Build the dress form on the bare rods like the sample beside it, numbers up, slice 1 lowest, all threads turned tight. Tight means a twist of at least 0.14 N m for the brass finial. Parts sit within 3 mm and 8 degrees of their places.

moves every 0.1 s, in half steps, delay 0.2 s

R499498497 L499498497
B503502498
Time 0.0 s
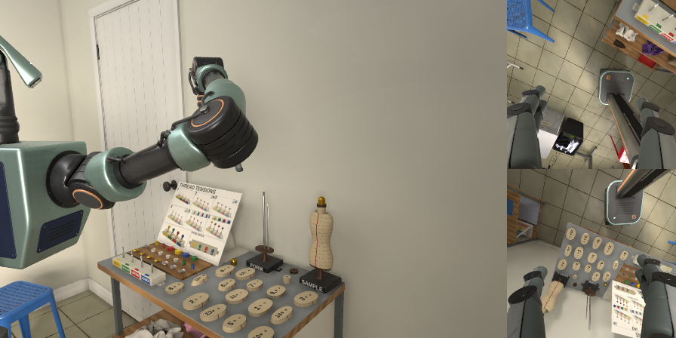C510 R470533466500600500404500528126t500425646i512574647m488574647e484508396 L297566526500600500596500472126t500575645i512426647m488426647e235493479

B512507492
B524514483
B536521476
B545527470
B551531465
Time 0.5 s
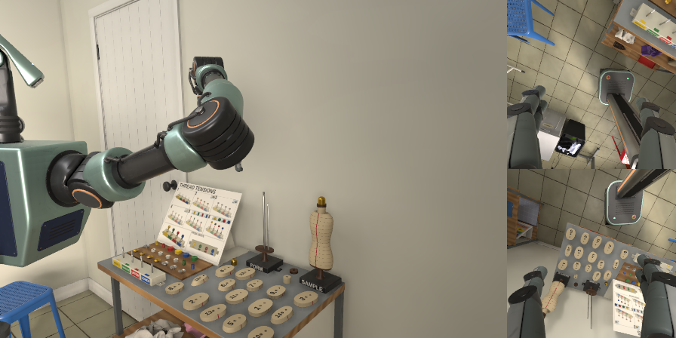C510 R470533467500600501405500531126t500425646i512574647m488574647e482508398 L299566533500600501595500469126t500575645i512426647m488426647e235493487

B555532463
B556532462
B553530464
B546527468
B539523473
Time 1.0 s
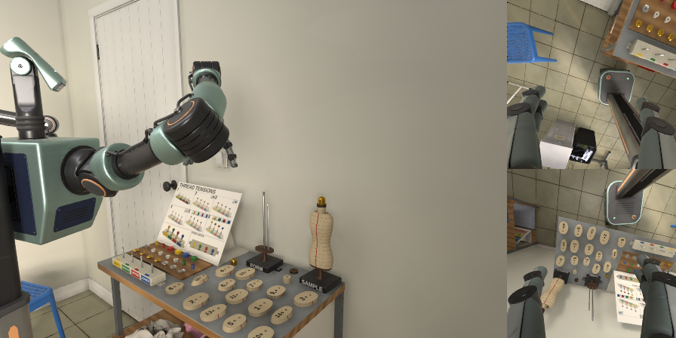C510 R467533486500600500410500543126t500425646i512574647m488574647e471508412 L306567572500600500590500457126t500575645i512426647m488426647e236493531

B529517480
B517510488
hold
L499496489
hold
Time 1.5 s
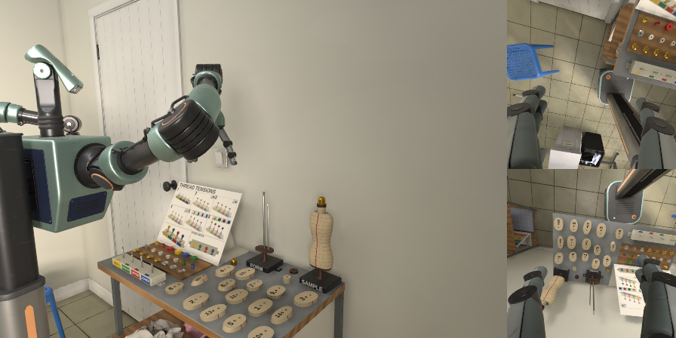C510 R467533496500600499413500550126t500425646i512574647m488574647e465509423 L313567594500600499587500450126t500575645i512426647m488426647e241493562

hold
hold
hold
hold
hold
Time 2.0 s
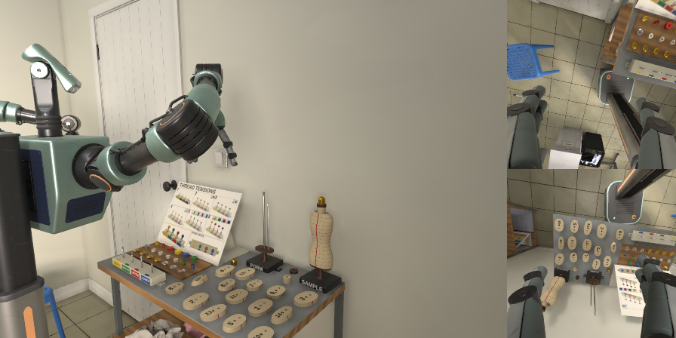C510 R467533494500600500413500550126t500425646i512574647m488574647e464508422 L313566593500600500587500450126t500575645i512426647m488426647e241493562

hold
E496498
E483490
E471483
E469482
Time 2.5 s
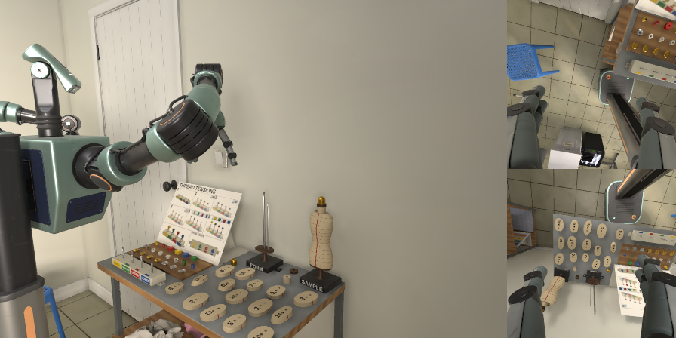C510 R467533494500600500413500550126t500425646i512574647m488574647e464508423 L313566593500600500587500450126t500575645i512426647m488426647e241493562

hold
hold
hold
hold
hold
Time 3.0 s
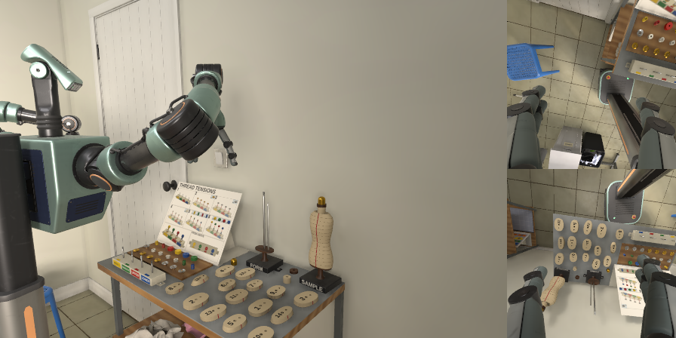C510 R467533494500600500413500550126t500425646i512574647m488574647e464508423 L313566593500600500587500450126t500575645i512426647m488426647e241493562

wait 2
R498496498 L498496498
R498488498e500490500 L498488498e500490500
R498478498e502480500 L498478498e500478502
R498466498e504470501 L498468498e500468502
R498456498e496452499 L498458498e502456498
R498448498e485434496 L498448498e505446493
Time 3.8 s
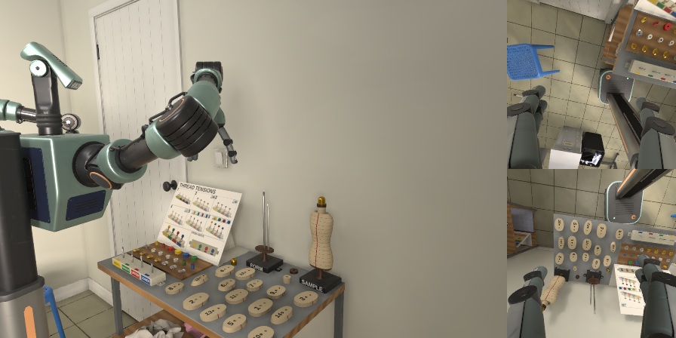C510 R467531494500600500413500550126t500425646i512574647m488574647e464506423 L313564593500600500587500450126t500575645i512426647m488426647e241491562

R498448498e485434496 L498448500e505446493
R496454497e494450499 L498454500e502454498
R498454500e496452499 L498454498e500454498
R498458500e502460500 L498458498e500460502
R498458498e502460500 L498458498e500460502
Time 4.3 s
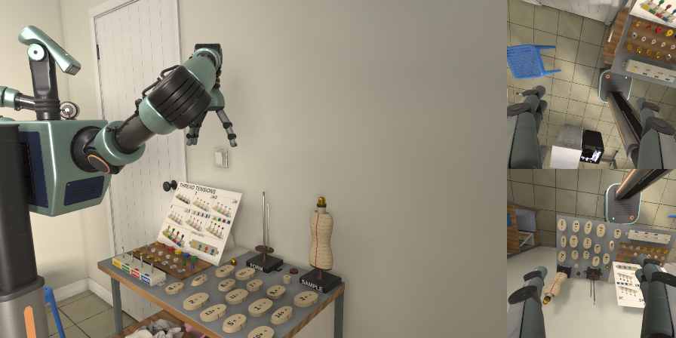C510 R467519494500600500413500550126t500425646i512574647m488574647e461491422 L313552593500600500587500450126t500575645i512426647m488426647e242478561

R498456498e498456500 L498456498e500456500
R498456498e500458500 L498458498e500458500
R498456498e502458500 L498456498e500458500
R498456498e500458500 L498456498e500456500
R498456498e498456500 L498456500e502454500
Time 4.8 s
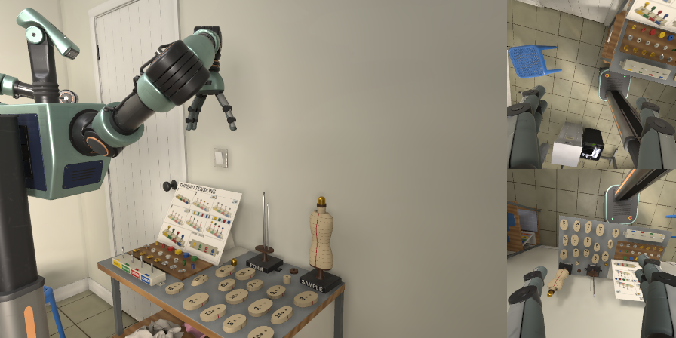C510 R467507494500600500413500550126t500425646i512574647m488574647e461480422 L313541593500600500587500450126t500575645i512426647m488426647e242467560

R498460498e504464501 L498460500e500460502
R498460498e504466501 L498462498e500464502
R498458498e500458500 L498458498e500460500
R498456498e498456500 L498456498e500458500
R498458498e500458500 L498456498e500458500
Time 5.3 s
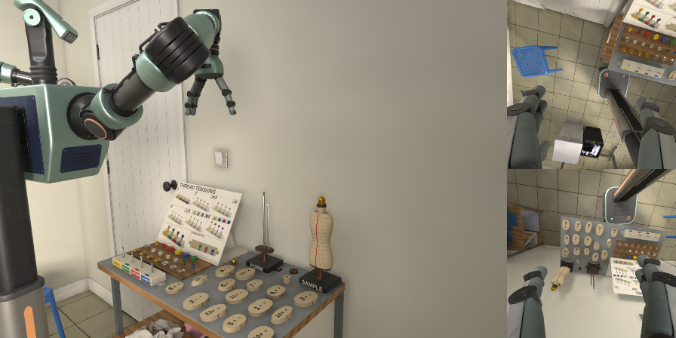C510 R467497494500600500413500550126t500425646i512574647m488574647e462469422 L313530593500600500587500450126t500575645i512426647m488426647e242456561

R498460498e504464501 L498460498e500462502
R498462498e508468501 L498462498e499464504
R498468498e517484505 L498470498e496472510
R498478500e519496507 L498478498e494482511
R498488500e512500504
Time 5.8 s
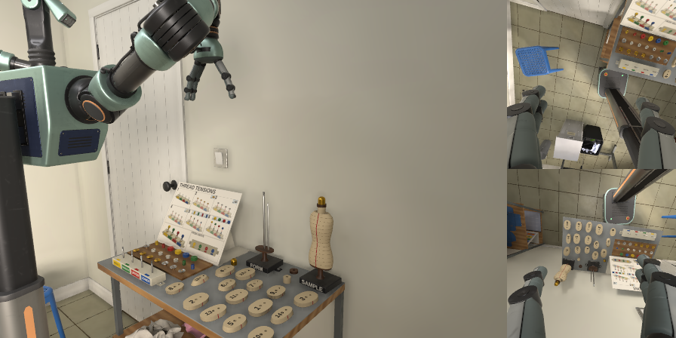C510 R467486494500600500413500550126t500425646i512574647m488574647e462459422 L313519593500600500587500450126t500575645i512426647m488426647e242445561

R498496498e500498500
Re496498497
hold
hold
L498496498
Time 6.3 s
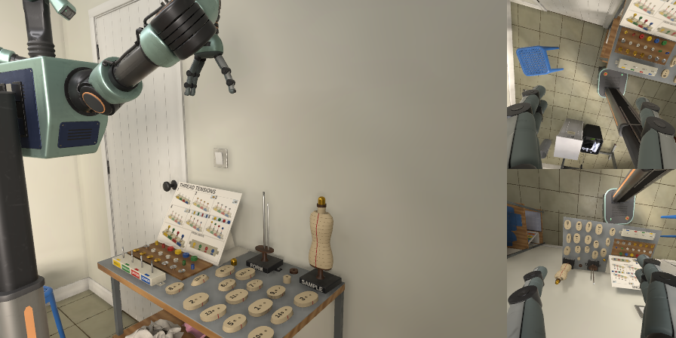C510 R467483495500600500413500550126t500425646i512574647m488574647e464458423 L313517593500600500587500450126t500575645i512426647m488426647e241444562

R498500500
R499502504
R501504508502498502500
R502508512503498505500
R503512519503498507500
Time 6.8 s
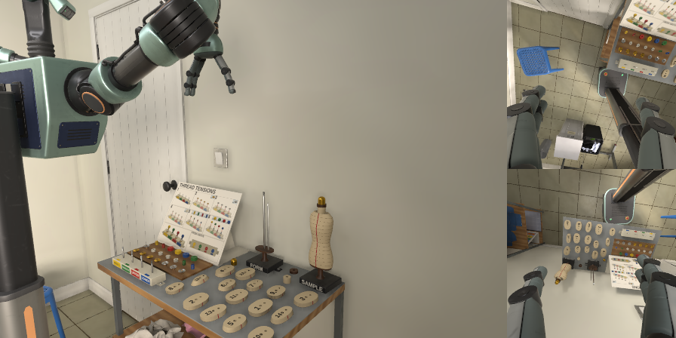C510 R467484495500600500413500550126t500425646i512574647m488574647e464458423 L313516593500600500587500450126t500575645i512426647m488426647e241443562

R504518525503498509500
R505522529505496509500
R507526533507496509500
R508530538507496509500
R510536542507496509500
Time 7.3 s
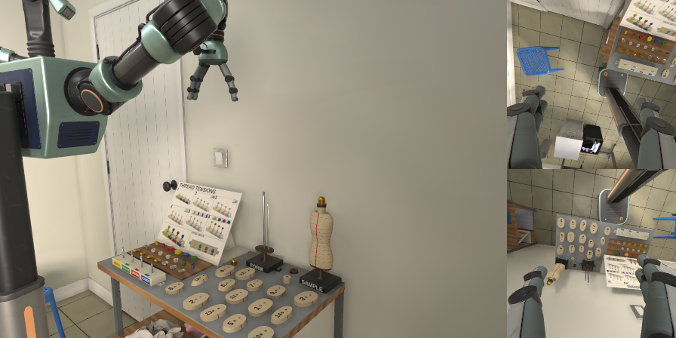C510 R468488501493600502412493548126t500425646i512574647m488574647e465456425 L313517593500600500587500450126t500575645i512426647m488426647e241443562

R511542544509496509500
R513546545511498510500
R517554547510498512500
R519558546511498510500
R521564546511500508500
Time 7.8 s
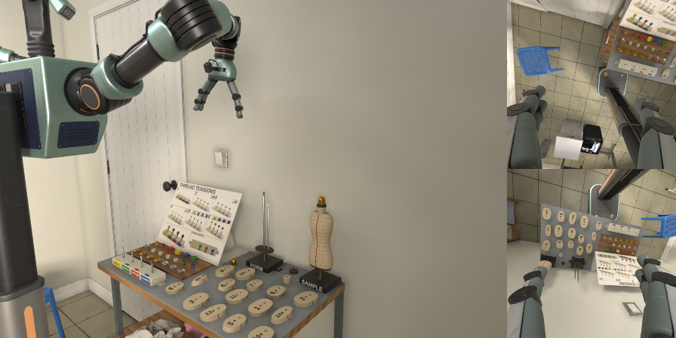C510 R471499513484598508412482544126t500425646i512574647m488574647e468455430 L313517593500600500587500450126t500575645i512426647m488426647e241443562

R521570544511500506500
R524576540509500506500
R527580537510502504500
R528584531510502502500
R528588525510502500500
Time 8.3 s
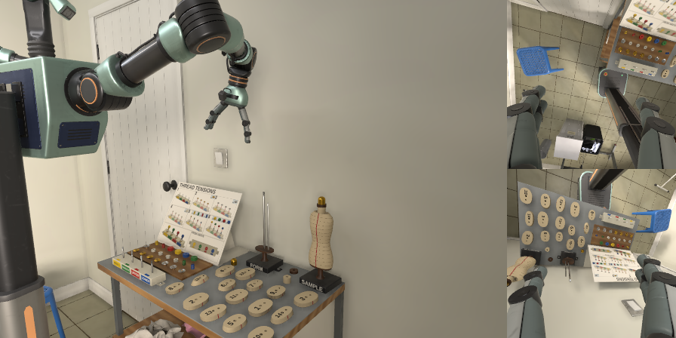C510 R477517525476596516414471541126t500425646i512574647m488574647e472454439 L313516593500600500587500450126t500575645i512426647m488426647e241443562

R529592519509502497500
R529594511509502495500
R530594505507502495500
R529596497505502493500
R528596490504502490500
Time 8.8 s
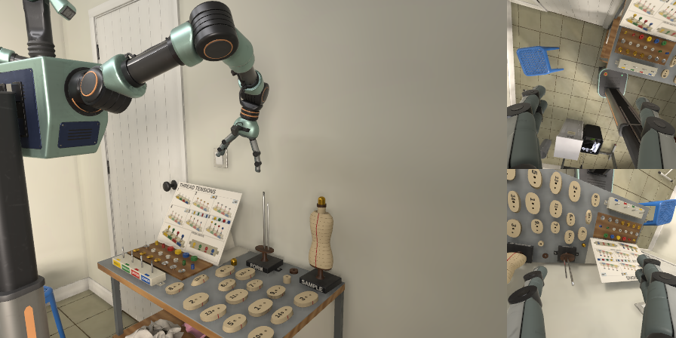C510 R485541532476594524414468540126t500425646i512574647m488574647e477457447 L313516593500600500587500450126t500575645i512426647m488426647e241443562

R527592486504502490500
R526588480504500488500
R522584473502498488500
R519582469502498488500
R519574469502498488500
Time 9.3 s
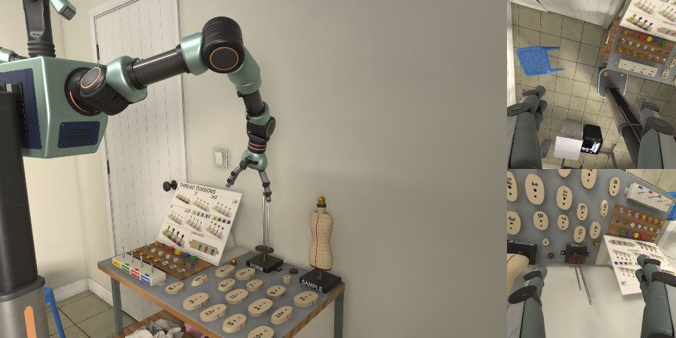C510 R493567530483595528413472540126t500425646i512574647m488574647e481462455 L313516593500600500587500450126t500575645i512426647m488426647e241443562

R518568466500498488500
R514560466498498488500
R512556465500498490500
R509548467499496492500
R509542469499496492500
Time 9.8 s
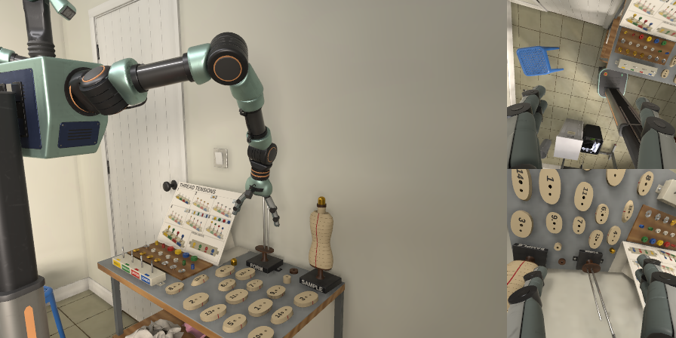C510 R499587521492596528409481538126t500425646i512574647m488574647e483469459 L313516593500600500587500450126t500575645i512426647m488426647e241443562

R506534475499498492500
R503526478499498494500
R503518482499498494500
R502512486499498496500
R499506492
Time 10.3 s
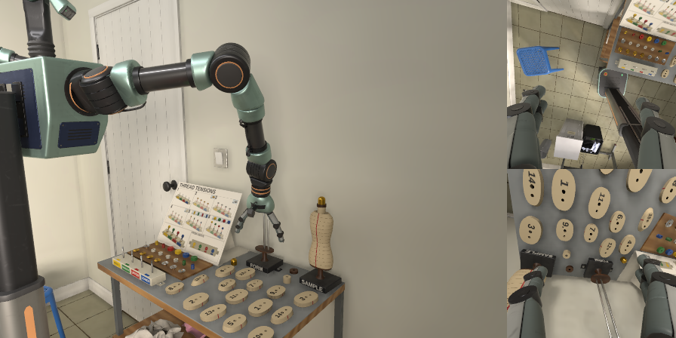C510 R501598514497596527407487535126t500425646i512574647m488574647e484473462 L313516593500600500587500450126t500575645i512426647m488426647e241443562

hold
hold
hold
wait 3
R498498500502500500500
R496498499506502501500
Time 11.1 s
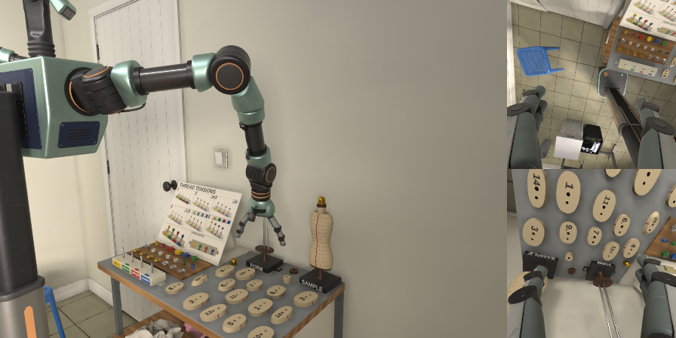C510 R502600513499596526407489534126t500425646i512574647m488574647e484474462 L313516593500600500587500450126t500575645i512426647m488426647e241443562

R496498497508502501500
R496498499510502500500
R498498500512502500500
R498500498514504500500
R503500496516506499500
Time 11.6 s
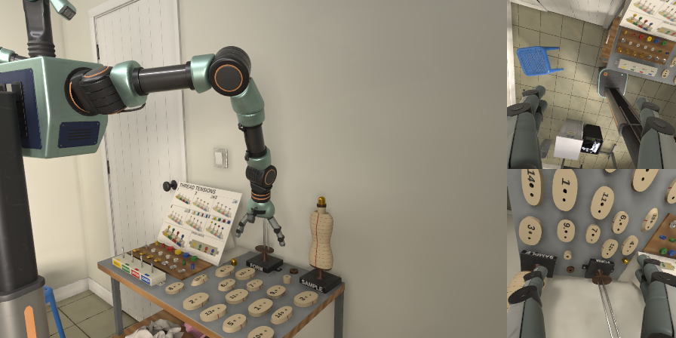C510 R502600513498595531407487535126t500425646i512574647m488574647e484475459 L313516593500600500587500450126t500575645i512426647m488426647e241443562

R505500495517506497500
R507500493517508495500
R508502489515510492500
R510504485516510490500e488524460
R511506480514512490500
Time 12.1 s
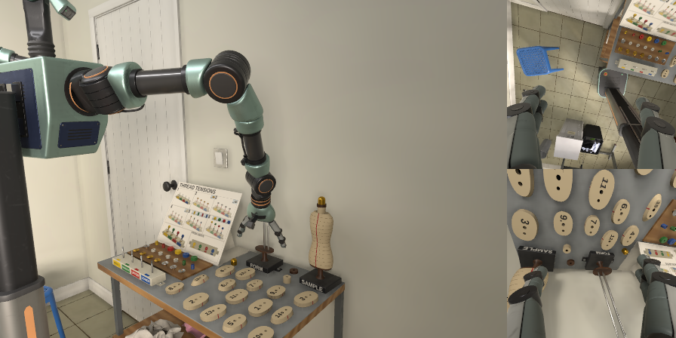C510 R503600513502590544409484538126t500425646i512574647m488574647e483480450 L313516593500600500587500450126t500575645i512426647m488426647e241443562

R515512472510514489500
R511514467506514489500
R508516465504514490500
R504520460501514492500e477532456
R501524456497514493500e475536455
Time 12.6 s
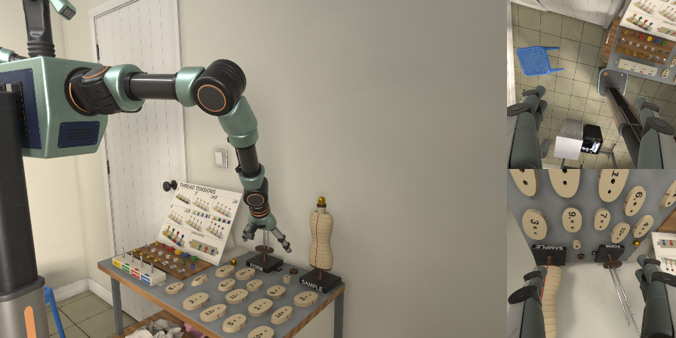C510 R507603508515584552412487546126t500425646i512574647m488574647e479487439 L313516593500600500587500450126t500575645i512426647m488426647e241443562

R495528453495514495500e473536455
R486532449492512499500e470536459
R481530454492510501500e473532465
R476528460491508503500
R473528463491506503500
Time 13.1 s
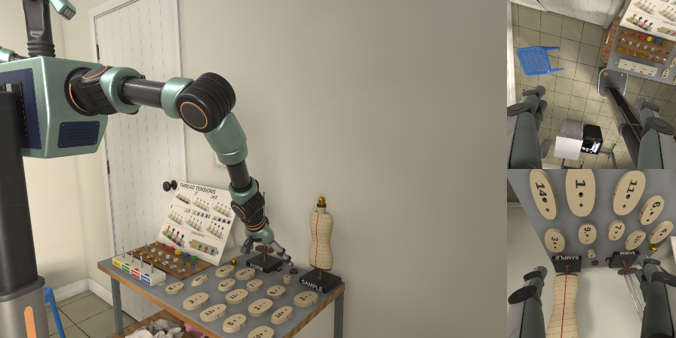C510 R507610496525585547418492557126t500425646i512574647m488574647e472495428 L313516593500600500587500450126t500575645i512426647m488426647e241443562

R471526467493504505500
R470524471495504507500
R472522475495504507500
R475518482495502507500
R476512486495500505500
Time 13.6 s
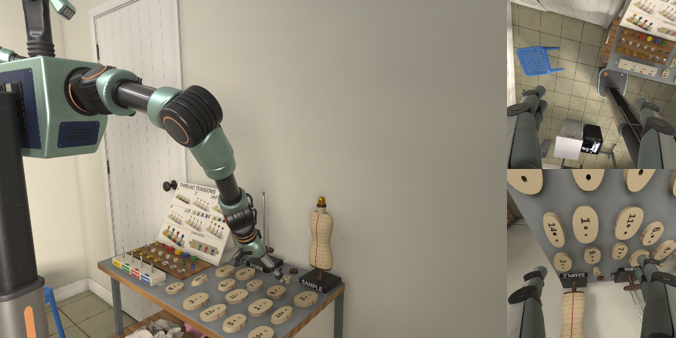C510 R500618487524588540422493562126t500425646i512574647m488574647e466502421 L313516593500600500587500450126t500575645i512426647m488426647e241443562

R482508489497500504500
R487506492
R493502495500500502500
hold
hold
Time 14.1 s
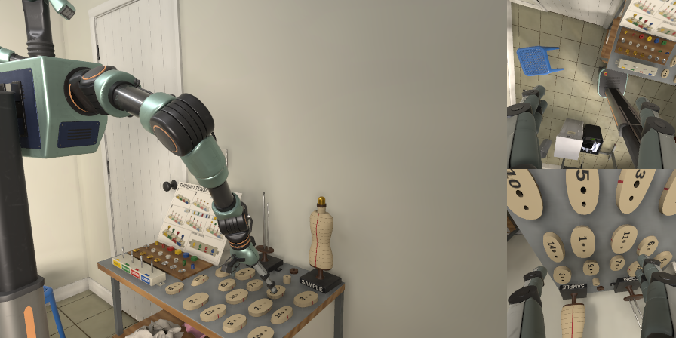C510 R495622484520590537422492563126t500425646i512574647m488574647e462506418 L313516593500600500587500450126t500575645i512426647m488426647e241443562

hold
hold
hold
R498496498
hold
hold
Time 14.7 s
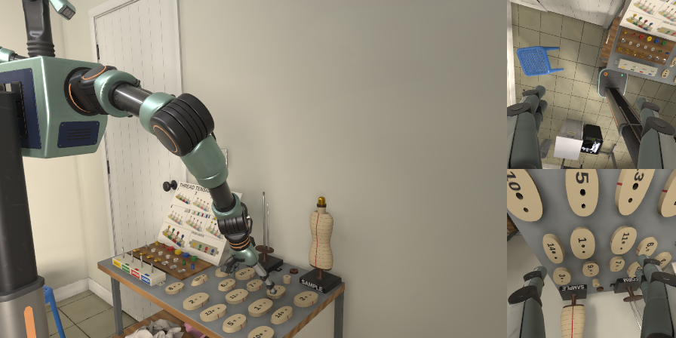C510 R495622483520591537423491563126t500425646i512574647m488574647e463505418 L313516593500600500587500450126t500575645i512426647m488426647e241443562

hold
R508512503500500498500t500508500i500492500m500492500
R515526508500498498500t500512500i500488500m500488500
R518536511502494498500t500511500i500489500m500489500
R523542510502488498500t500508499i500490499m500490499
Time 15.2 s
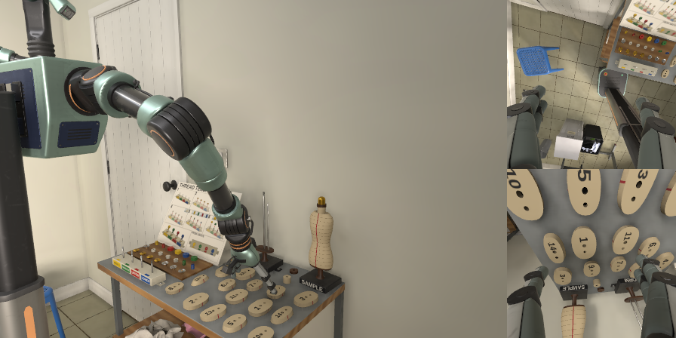C510 R496623484520591537422492563122t500430646i512569647m488569647e461507417 L313516593500600500587500450126t500575645i512426647m488426647e241443562

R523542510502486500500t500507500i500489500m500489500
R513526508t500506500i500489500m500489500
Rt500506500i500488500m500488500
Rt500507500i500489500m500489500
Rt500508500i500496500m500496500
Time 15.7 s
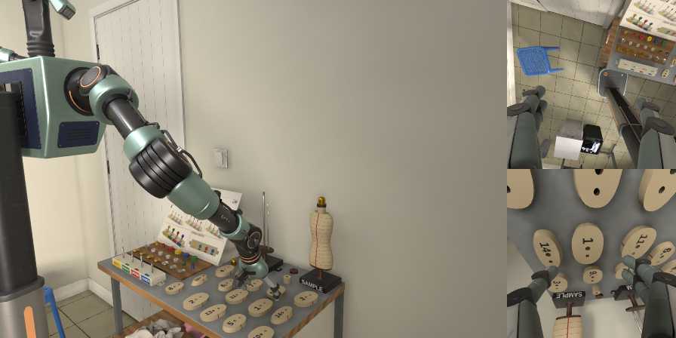C510 R500632487517590540418490556091t500443646i512551647m488551647e451527419 L313516593500600500587500450126t500575645i512426647m488426647e241443562

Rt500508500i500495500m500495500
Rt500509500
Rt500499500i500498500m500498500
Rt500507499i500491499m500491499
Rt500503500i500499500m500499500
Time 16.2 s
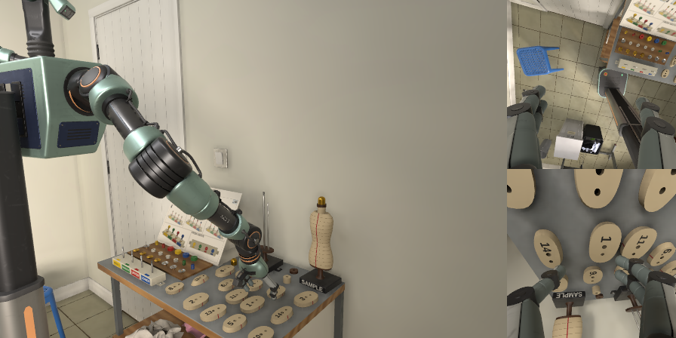C510 R500632486517590540418491556070t500455646i512542647m488542647e451527419 L313516593500600500587500450126t500575645i512426647m488426647e241443562

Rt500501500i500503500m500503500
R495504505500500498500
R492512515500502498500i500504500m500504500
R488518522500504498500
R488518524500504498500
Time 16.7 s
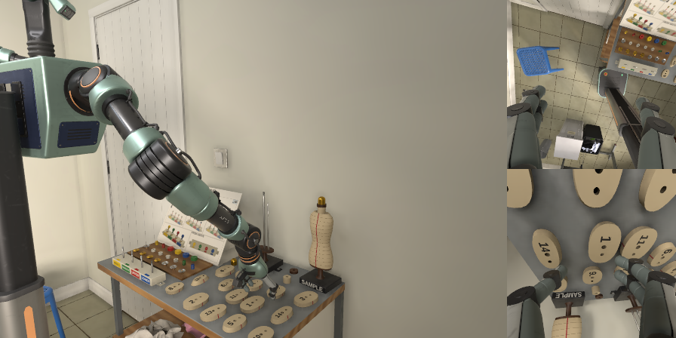C510 R500633487518590540418491556070t500456646i512542647m488542647e450527419 L313516593500600500587500450126t500575645i512426647m488426647e241443562

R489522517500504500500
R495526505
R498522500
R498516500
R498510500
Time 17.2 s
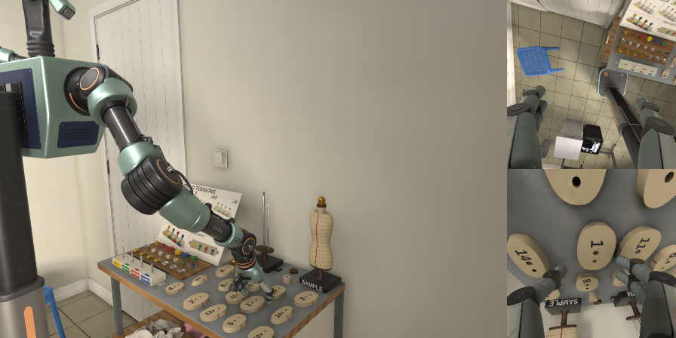C510 R498639491519590539419491559071t500455646i512543647m488543647e444536423 L313516593500600500587500450126t500575645i512426647m488426647e241443562

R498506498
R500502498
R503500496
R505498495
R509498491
